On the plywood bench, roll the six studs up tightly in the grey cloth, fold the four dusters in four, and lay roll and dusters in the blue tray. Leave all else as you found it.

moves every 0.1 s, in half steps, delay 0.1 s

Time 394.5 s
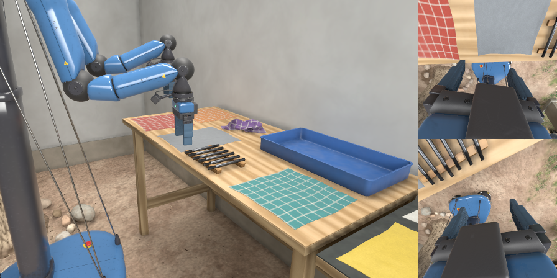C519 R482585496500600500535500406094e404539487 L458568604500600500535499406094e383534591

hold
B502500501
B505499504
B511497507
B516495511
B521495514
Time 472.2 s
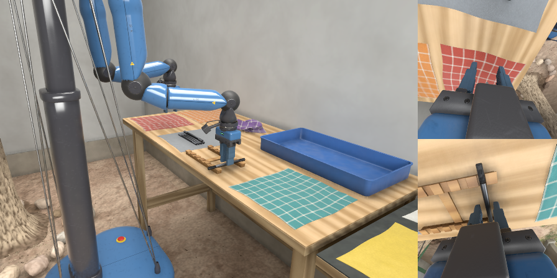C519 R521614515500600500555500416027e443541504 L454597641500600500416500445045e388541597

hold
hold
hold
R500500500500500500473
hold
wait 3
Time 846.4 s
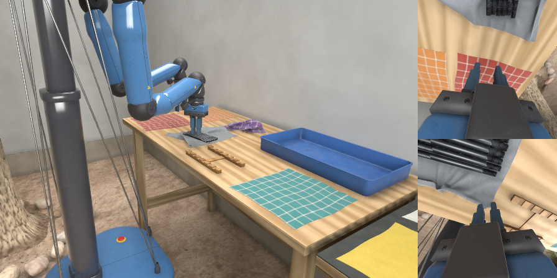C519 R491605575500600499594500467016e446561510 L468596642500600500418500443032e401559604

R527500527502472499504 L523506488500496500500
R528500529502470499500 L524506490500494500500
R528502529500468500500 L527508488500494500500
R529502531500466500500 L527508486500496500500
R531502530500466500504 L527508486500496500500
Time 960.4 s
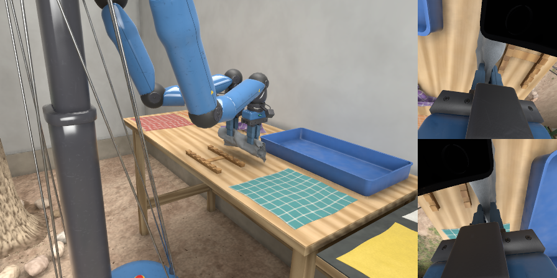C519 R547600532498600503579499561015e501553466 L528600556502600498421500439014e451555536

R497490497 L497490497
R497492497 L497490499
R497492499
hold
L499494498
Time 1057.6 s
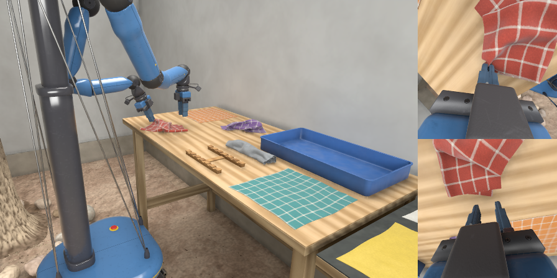C519 R469605652500600499448501585034e443544577 L427614656536592518466530411002e341555600

R477516497497498499500
R479518496
R481518497
R481516497500498500500
R484514498
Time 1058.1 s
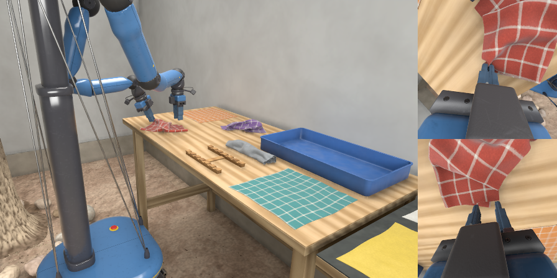C519 R463610652502600498447503585034e440545576 L427614656536592518466530411002e341555600

R488514499
R493514499
R497514499
R500514500
R498512501
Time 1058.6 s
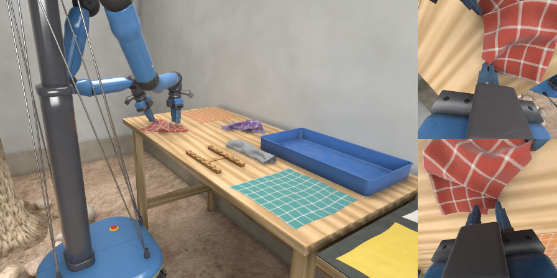C519 R460614651502600498446503584034e438546576 L427614656536592518466530411002e341555600

R498512501
R500512500
R500510500
R500508500
R500508500
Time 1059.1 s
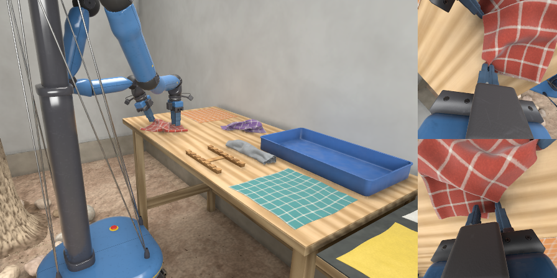C519 R460618651502600498446503584034e438545577 L427614656536592518466530411002e341555600

R500506500
R500504500
hold
hold
hold
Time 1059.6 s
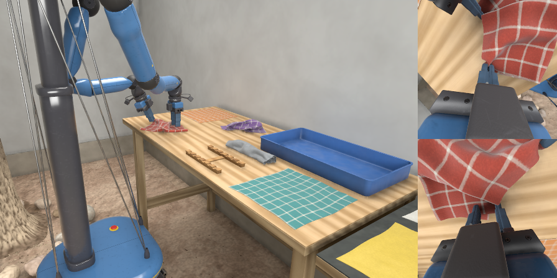C519 R460619651502600498446503584034e439545577 L427614656536592518466530411002e341555600

R498504501499500498493
R497504503499500498490
R497504503
R497504503498500501490
R495504504
R495504504500500500490
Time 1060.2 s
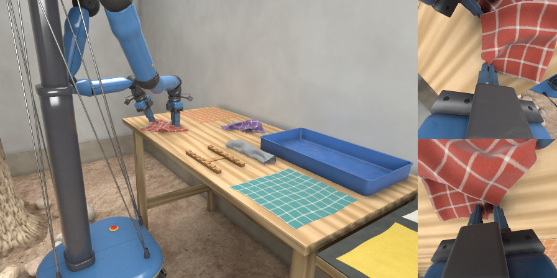C519 R459619652502600497446503584024e438545578 L427614656536592518466530411002e341555600

R495504504501500502490
R497504503501500502493
R495504504500500500493
R495504504
hold
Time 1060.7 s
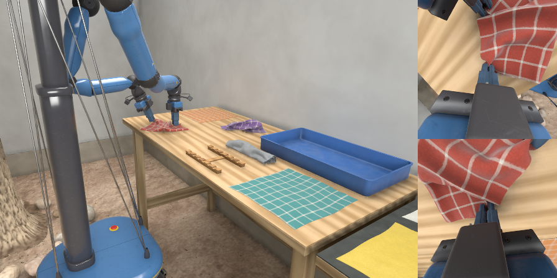C519 R458619654502600498446503584007e438544579 L427614656536592518466530411002e341555600

hold
hold
R498502501
R498500501 L500496500
R497496499 L500494500
R497494499 L500494500
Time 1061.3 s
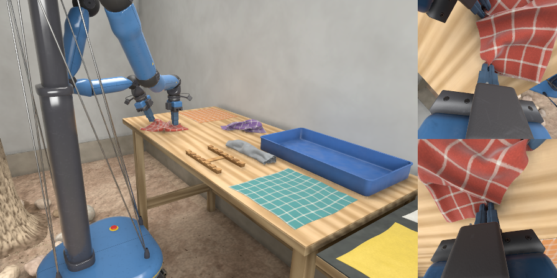C519 R458618654502600497446503584006e438543580 L427613656536592518466530411002e341555600

R500492500500500500495 L500494500
R500488500 L500492500
R502486499500502500500 L500490500
R504486498502504499500 L500490500501498502500
R505484498503508501500 L498490501500498504500
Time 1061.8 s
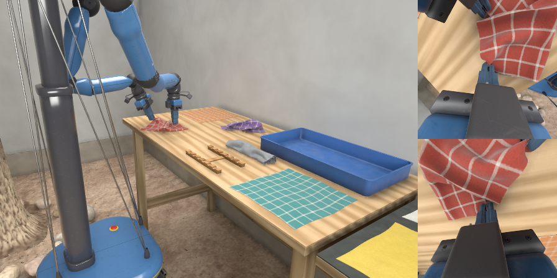C519 R458616654502600497447503585003e438544579 L427611656536592518466530411002e341555600

R507484497503512501500 L497488503498498505500
R511484495504516498500 L497486503498496505500
R515482494505518498500 L496484502499494507500
R516480493506520499500 L496484502499494507500
R516480493504524500500 L496484502498494510500
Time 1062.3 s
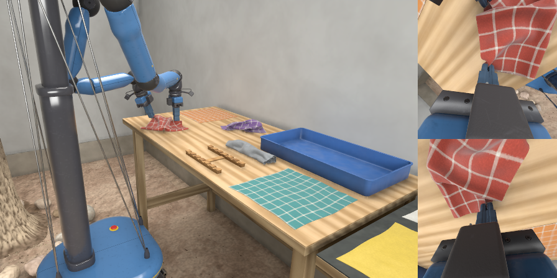C519 R461611653503600501457500590003e438546575 L426608657530594518468528410002e342556602

R519478494507526501500 L497484503498492510500
R519478494507526501500 L497484503498492510500
R520480491507528501500 L495484502498492510500
R520480491507528501500 L495484504498494510500
R521480493507528501500 L495484504499494512500
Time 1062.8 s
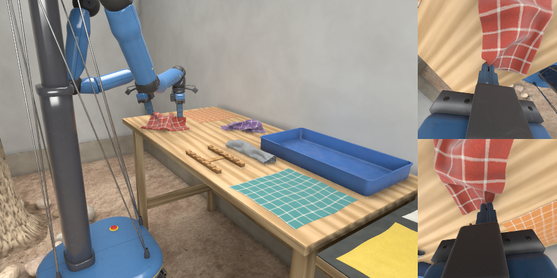C519 R466605651503600507481494598003e440549571 L425603657521596518472523407002e346557605

R519480494507526501500 L495484502499492512500
R518482492507526501500 L497484503498492510500
R518482492508526503500 L495486504500492509500
R517484495508522503500 L496488502500494509500
R515486494505520502500 L496490502500496509500
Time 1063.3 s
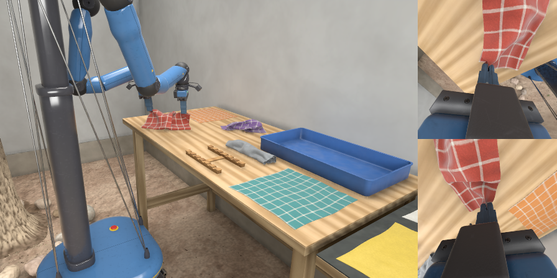C519 R471600649503599514506486599003e441551567 L424599658510598517476519405002e351559609

R513488494503518503500 L496490502499496507500
R512490497503514503500 L496492502498496505500
R506494499503508501500
L500498500501498502500
hold
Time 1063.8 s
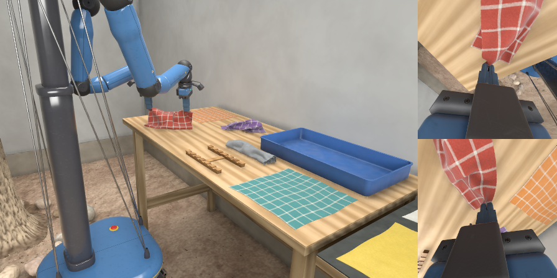C519 R475597648503598517521483596002e442551565 L423597659504599516478517404002e354560611

hold
hold
hold
R499502503 L500502504
R496506506 L497506508
R495510509 L495508509
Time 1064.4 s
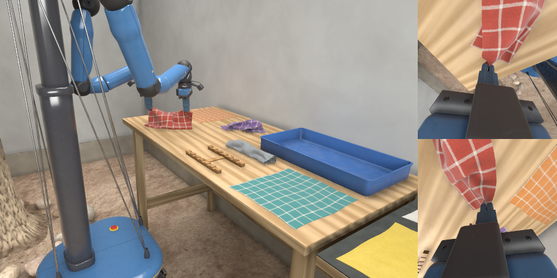C519 R474598648504598517521482596002e441551565 L423597659503598517479517404002e354560611

R496514511 L496510511
R495516513 L495510513
R495516513 L495512513
R495518513 L495512513
R495518513 L493512514
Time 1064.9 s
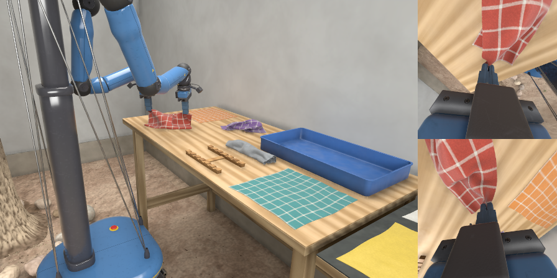C519 R473602652504598517521483596002e441550567 L422601663504598517479517404002e354560610

R495518513 L495514513
R495518513 L495514513
R494518511498500501500 L497512512
R496518511496500500500 L497512512497500499500
R499520513492500501500 L497514512494500501500
